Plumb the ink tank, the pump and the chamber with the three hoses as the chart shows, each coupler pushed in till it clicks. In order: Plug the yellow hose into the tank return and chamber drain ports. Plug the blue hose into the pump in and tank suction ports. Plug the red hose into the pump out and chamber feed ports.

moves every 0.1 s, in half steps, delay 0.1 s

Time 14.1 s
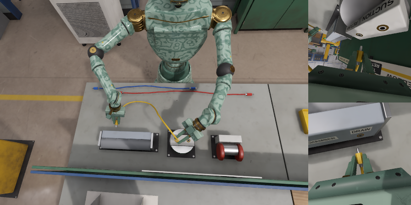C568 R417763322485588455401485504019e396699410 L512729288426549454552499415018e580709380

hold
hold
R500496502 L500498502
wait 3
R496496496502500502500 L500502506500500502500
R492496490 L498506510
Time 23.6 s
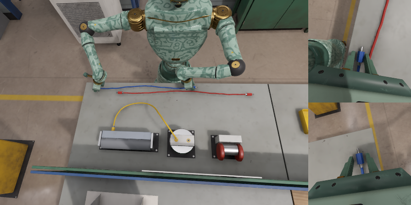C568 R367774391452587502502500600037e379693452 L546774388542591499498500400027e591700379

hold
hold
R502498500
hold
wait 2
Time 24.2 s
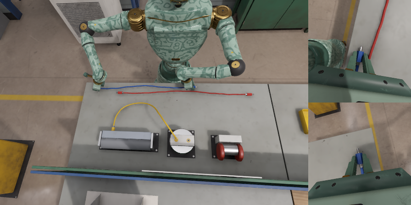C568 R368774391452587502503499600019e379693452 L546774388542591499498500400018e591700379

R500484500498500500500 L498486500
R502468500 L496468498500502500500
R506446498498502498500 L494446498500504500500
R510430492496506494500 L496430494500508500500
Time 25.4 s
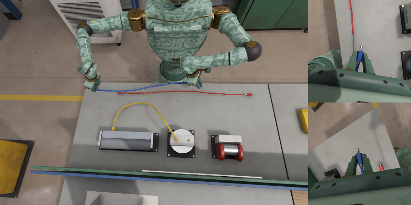C568 R385739370478597488528518594019e379688448 L551739373540591486461503408018e598671382

R590446437479518475500e510486454 L556446452502530498500
R594450441479518477500e512482456 L560450456502530498500
R598454444481516477500 L565456458500528498500
R602460446481516477500 L565458458500526498500
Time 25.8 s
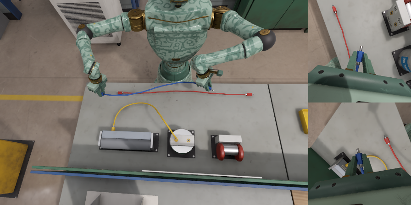C568 R403728356492597476544525586019e381685438 L563729363537590479442504418018e610662389

R604466448483516477500 L565464460500526496500
R606470450483516477500 L561470460502526496500
R608476450483516479500 L553478460502526498500
R608484452481516479500 L543484460500524498500
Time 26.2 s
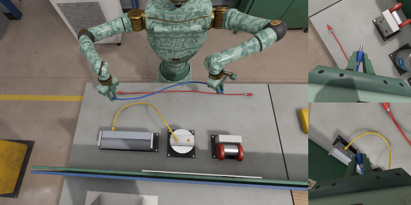C568 R428721344505593463560527576019e387685424 L577722353533590472427506432018e623658400

R610490454481514479500 L533492463500524498500
R611496460483514479500 L525500463500524498500
R613498464483514479500 L521506467500524498500
R615498470483514481500e540514447 L517508469500522500500
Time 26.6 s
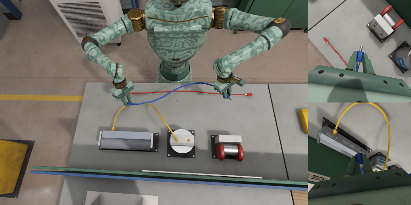C568 R448720336513587453570525567019e392686415 L583721346530590467417507444018e626659402

R617500476485512483500e548510444 L515510473502522500500
R617500478485512483500 L515512475502520500500
R615500478485512483500 L513514476500520498500
R615502480487512482500 L511518478500520498500
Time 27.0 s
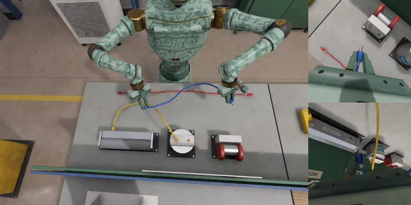C568 R472720330519580443579522557019e402689404 L586724340525590464410508458018e629662403

R615502478487512482500 L511522476500520500500
R615502478485512485500 L513526476500520500500
R613502474485512485500 L513528474500520500500
R611504466485512483500e585502459 L511532474500520498500
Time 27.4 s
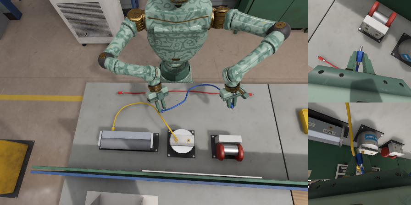C568 R499720324522571433586517547019e422694390 L589730334520590461404509473018e631666403

R606506454483514481500e583486465 L511538468502522498500
R598508442481516479500e587480469 L513548462502524498500
R577512423483516479500e583486477 L514562455500526500500
R557514408483514481500e577494483 L514572451500524500500
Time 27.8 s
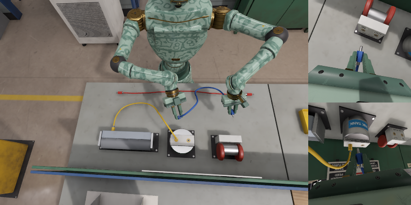C568 R517722315524561425592510537019e435691385 L591738327515590460401511487018e631671401

R537518407485512483500e570500489 L512580456500520500500
R523520417488510486500e562510494 L509582464500516500500
R514516433492506490500e552512496 L507572472500512500500
R510516448494504494500e546510498 L505560478500508500500
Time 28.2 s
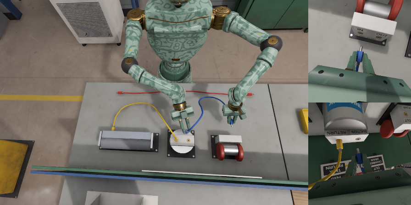C568 R526727295524551418596502529019e454692382 L594756317509591459401511502018e628682396

R505510460494504496500e536510501 L503544484498506500500
R503508472496504496500e526512501 L502530490
L500514498
R498500496
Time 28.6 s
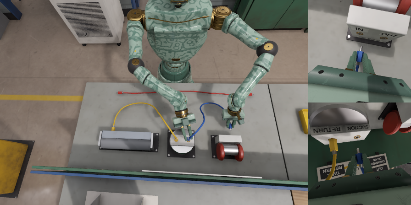C568 R527729289524549416596500527019e459693382 L594763314508590458401511505018e626686394

hold
hold
hold
hold
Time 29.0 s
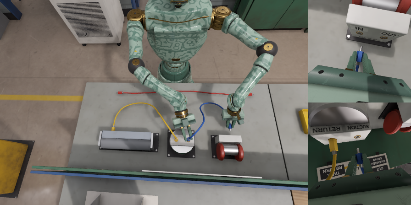C568 R527729288524548416596500527019e459694382 L594764315508590458401511505018e626686394

hold
R498500502
L500498500
hold
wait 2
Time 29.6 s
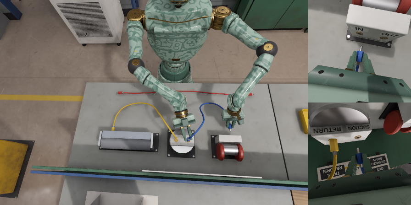C568 R526729288524548416596500527019e459694382 L594763314508590458401511505018e626686394

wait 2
R502502504 L502498496
R504508504 L506496490
R506512506 L509494484502500498500
R506514506e504502502 L511492482
R506516508e504498502 L511492482
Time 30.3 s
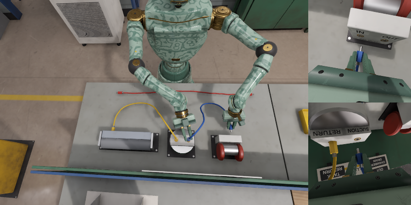C568 R527731289524548416596500527019e460695382 L596763312509591459401512505018e624686393

R504514506498500500500e504498500 L509494484
R504514506e504502500 L505496484
R502514502 L499498484
R500514502 L499498484
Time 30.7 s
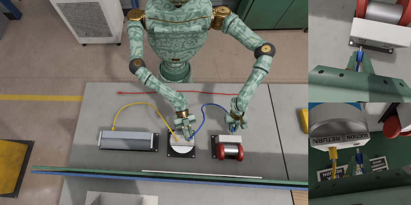C568 R528734290524548415596500527019e461695382 L597762308509591459401512505018e622687391

R498516502502500500500 L499498486498500500500
R500516502 L499498486
R500512502 L500498488498502500500
R500508502 L500498492
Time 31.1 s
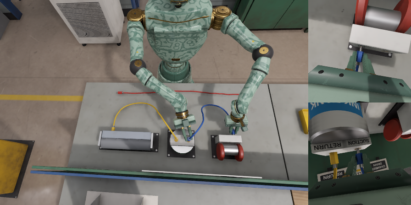C568 R528737290524548415596500527019e461697382 L597762305509590458401512505018e620688390

hold
hold
hold
hold
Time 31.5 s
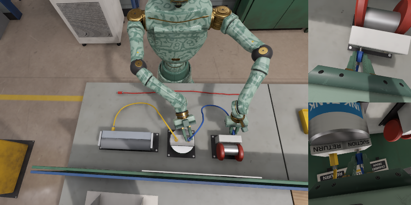C568 R528738290524547415596500527019e462697382 L597762305508591458401512505018e620688390

R500510504504500500500 L500498488
R500518504 L499500480496500500500
R498528504506500500500 L497500478
R500534504 L499498478
R500534504508500502500 L499498476
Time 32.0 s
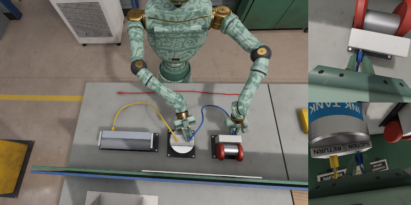C568 R528739290524547415596500527019e462699382 L597762303508590458401511505018e619689389

R500534504 L499500472494502498500
R500528506
L499498478
hold
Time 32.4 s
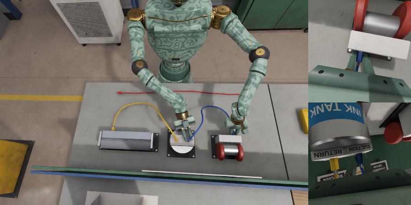C568 R528741289524547415596501527019e463700383 L597762302509590458401512505018e617689388

hold
R500516504506500500500 L500500486498500500500
R500506504504500500500 L500500494500500500500
R500498504 L500500500
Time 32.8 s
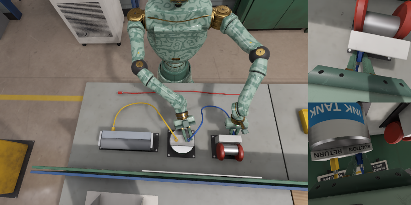C568 R528741290524547415596501527019e463700383 L597762302509591459401512504018e617689388

R500494504 L500500504
hold
hold
R498496504 L498500502
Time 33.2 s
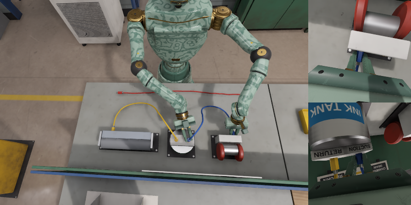C568 R528741289524548416596500527019e462699382 L597762302509590458401512505018e618688389

R498498504500500500518 L498500500502502500518
hold
L500498500500500500500
hold
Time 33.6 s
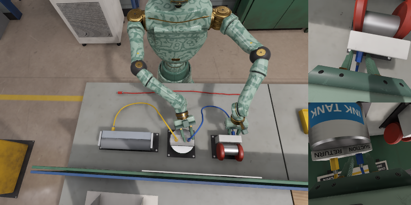C568 R528740290524548416596500527037e462699382 L597762302509591459401512505036e618689388

R498498502 L500498502
R496490512 L498490504
R493482528 L498482508
R488468550e454458496 L498468512500498500500
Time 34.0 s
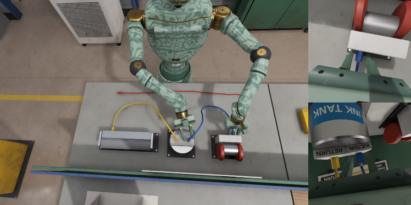C568 R528739292524548416596500527037e459697382 L597760303509591458401512505036e619687389

R480460567502498502500e442436498 L497458518500496500500
R471458583504496506500e436428502 L495446528500492500500
R465462593508492510500 L497444538500488500500
R459470592513486518500 L504442548498480502500
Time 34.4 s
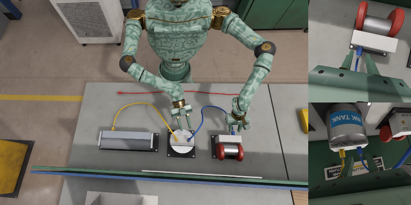C568 R523732306524550417596502529037e449687382 L596752307510590459401512501036e621683391

R457478582517482523500 L512446556498474502500
R456484568521480525500 L518452555498470502500
R458488558521480527500 L520460553500468502500
R456492548521478527500 L520468549500468502500
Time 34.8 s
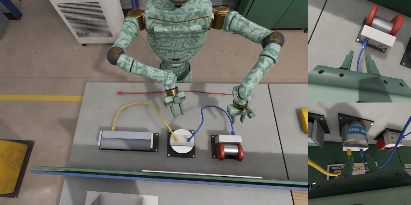C568 R514727323525564428589514544037e434673387 L599741319517590460403510480036e629674399

R456494544521478527500 L522472549498468500500
R456496544521478527500 L524476549498468500500
R456496544521480527500e481456523 L524478547500466502500
R452496544521480525500e479456525 L524482547500466502500
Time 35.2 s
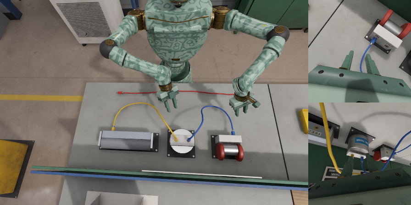C568 R506726331522577440579522557037e430666390 L603736328524590463408509461036e633671403

R448498546521478525500e477468523 L524488547498468500500
R440504548521478527500e473476523 L526496547500468500500
R434506550521478527500e473476525 L526498545498468502500
R426514551521478527500 L526506545498468502500
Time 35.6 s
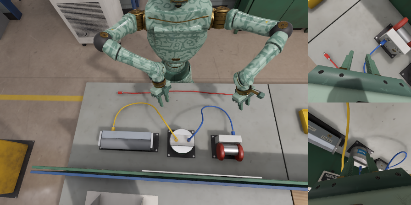C568 R494726341515588454565526571037e424659395 L608734337531590468420507440036e637670408

R418520549521480527500 L526510545498468502500
R410526545521480527500 L525514541500468500500
R406532545521480525500 L527518541500468500500
R402538544521478525500 L528522543498468500500
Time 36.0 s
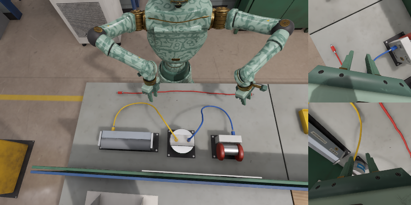C568 R477731350504595468548526584037e417657401 L614737346537590475436505424036e640671412

R400542544521478527500 L528524543498468502500
R398544544521480527500e461516523 L527528541498470502500
R398544544519480527500e451538524 L529530541500470502500
R400546546519480525500e449552524 L529530541500470500500
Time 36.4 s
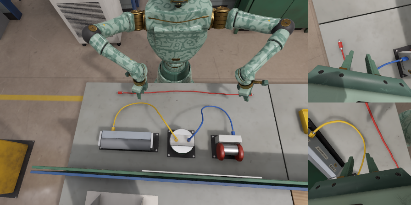C568 R457740359490598482531521593037e408658406 L620742355540590482454503411036e643674416

R402546548519480525500e453552526 L532532543498470500500
R404546551519480527500e453552530 L532534545498470502500
R406546553519480527500e459550529 L534538547498470502500
R416544551519482523500e467538527 L532540543498472500500
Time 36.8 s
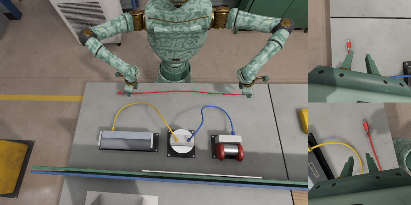C568 R434751371473596493512511599037e395671414 L627750365542590491477501403036e648680423

R428542547517484521500e475532527 L529540537498476500500
R441536540513486518500e483526519 L525536529500482500500
R453528534508490514500e485516519 L521530525500486502500
R465522523506494510500e490514512 L515524519500490500500e509522518
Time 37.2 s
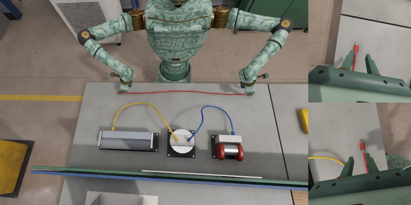C568 R423758378463593498502503600037e391676418 L632757371543590497490501400036e650682426

R477514515504496508500e490510510 L510514512498492500500
R488508508 L504508508
R496502504502498502500
hold
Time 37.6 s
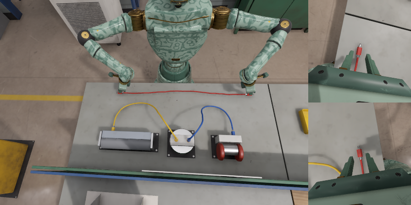C568 R419760381459591499500500600037e390678420 L634760373543590498495500400036e651686429

hold
R498510500500502500500 L502510500
R494522498500506500500 L504522500500498500500
R490538498500506500500 L508538500
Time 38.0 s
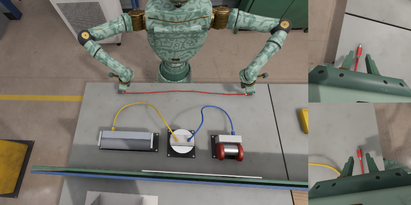C568 R418762381459591500500500600037e390679420 L634762373543590498495500400036e651686429

R486548499500504500500 L512548500500498500500
R486548501 L514548501
R488538500498502498500 L512538502
R490526500 L510526502
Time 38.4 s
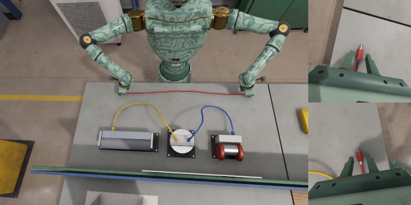C568 R415772381459591502503500600037e390684418 L637772373543590499497500400036e650689426

R492516502 L508516502
R496508502
L500502500
hold
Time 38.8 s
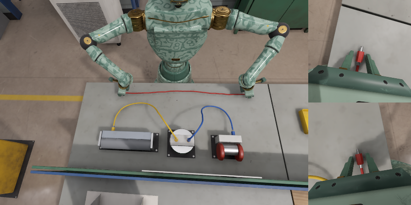C568 R414774381459591501503500600037e390685419 L638774373543590499497500400036e650689426

hold
R500500500500500500464 L500500500500500502464
hold
hold
hold
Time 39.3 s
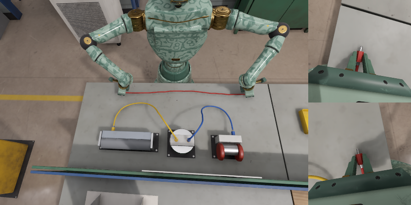C568 R414774381459591501503500600019e390685419 L638774373542591498497500400018e650689426

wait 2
R502486500 L498488500
R502470500500498500500 L498472500
R506450498500496500500 L496450498500504500500
R508432494500492500500 L492430494500508500500
